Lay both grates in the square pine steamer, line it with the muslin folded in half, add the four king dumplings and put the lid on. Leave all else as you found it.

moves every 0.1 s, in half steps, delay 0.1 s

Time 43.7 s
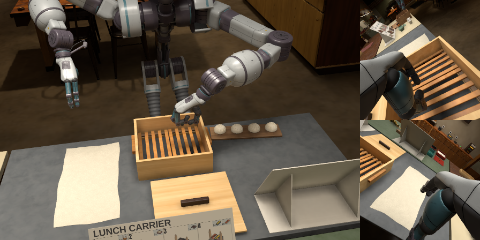C535 R374710619500600500520500402119t521486652i530630654m506630655e318604734 L496741599499600500598501518006t524461633i526424635m509445592e607685674

hold
Li500499500
Lt500499500
Lt500500501i500498502m499501501
Lt500508509i499488512m499499512
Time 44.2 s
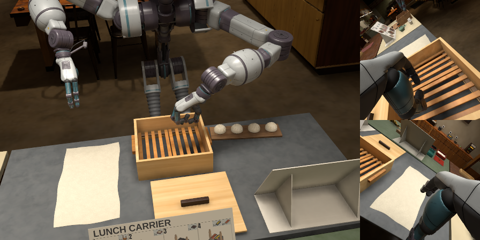C535 R374710619500600500520500402119t521486652i530630654m506630655e318604734 L496740598499600501598501518007t524461634i526423635m509445592e607684673

Lt500525519i500468520m498484541
Lt499543518i501456515m497447557
Lt498540510i504463505m498430547
Lt499527501i504482499m499440521
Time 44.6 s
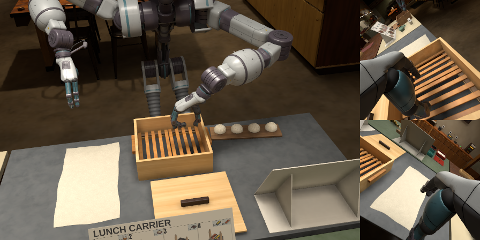C535 R374710619500600500520500402119t521486652i530630654m506630655e318604734 L496740598499600501598501518073t524493654i526384655m506416645e607684673

Lt498513497
Lt499506498i501497500m500489499
hold
Li500497500
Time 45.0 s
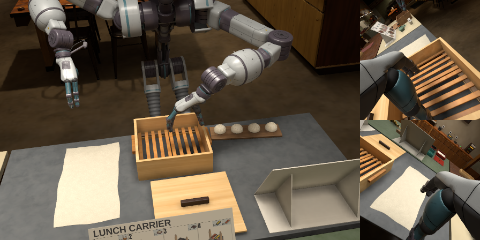C535 R374710619500600500520500402119t521486652i530630654m506630655e318604734 L496740598499600501598501518119t522513652i529372654m506371654e607684673

hold
hold
hold
hold
R499508482t500501500i500499500m500499500 L487500494500492500500t500493501i500502500m500502500
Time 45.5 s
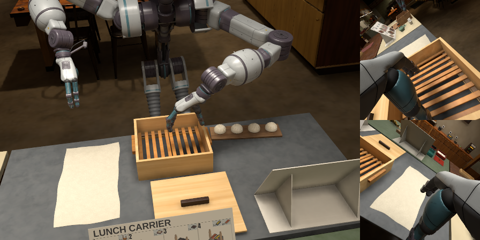C535 R374710619500600500520500402119t521486652i530630654m506630655e318604734 L496740598499600501598501518119t522514652i529371654m506370654e607684673

R496516462t500504501i500496501m500495500 L471500485500484500500t500490502i500505501m500505501
R494528438t500507501i500493501m500492500 L451500476500478500500t500488501i500507500m500508500
R491536422t500510501i500491501m500490500 L438500468500472500500t500489500i501506499m500510500e466484465
R489540411500498500500t500511500i500490500m500490500 L431502465500466498500t500488500i501505499m500511500
